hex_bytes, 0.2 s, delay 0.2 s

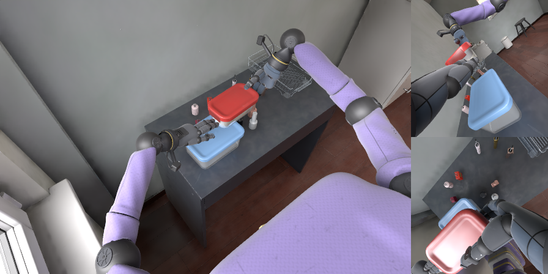R 131 660 648, -71 39 -58, 21 91 36, 83, tips 17 -11 104, 26 91 107, 7 91 107. L -40 745 504, 24 94 24, -70 34 -63, 24, tips 51 -88 63, 26 -128 86, 7 -128 86. Camera 906, -1 81 58, 100 2 0

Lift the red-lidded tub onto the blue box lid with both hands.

84A8669098058357F32C68008008008008008008008008007758EA86E7ED81481BAFE800800800800800800800800800
